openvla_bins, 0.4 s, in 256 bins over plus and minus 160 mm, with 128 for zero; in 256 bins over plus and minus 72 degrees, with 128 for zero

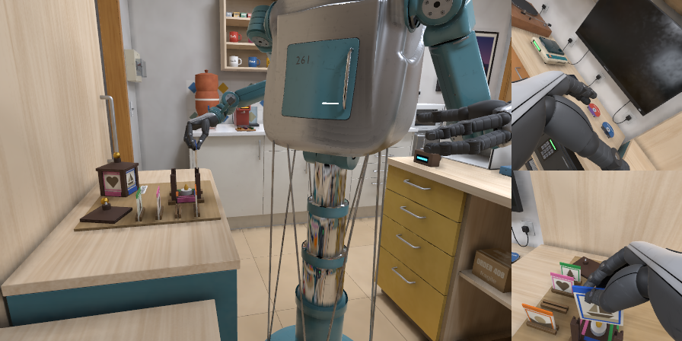R -198 -83 1023, 1 91 -41, -98 -6 -17, 0, tips 14 43 124, 24 53 125, 6 54 125. L 254 -63 445, -91 4 40, 36 -39 85, 96, tips 15 12 123, 21 -106 124, 4 -106 125. Base. Camera 375, 1 -97 -25

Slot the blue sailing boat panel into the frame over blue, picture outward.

129 137 129 126 132 128 0 128 128 128 128 128 128 128 128 128 128 128 128 128 128 128 255 128 128 128 128 128 128 128 128 128 128 128 128
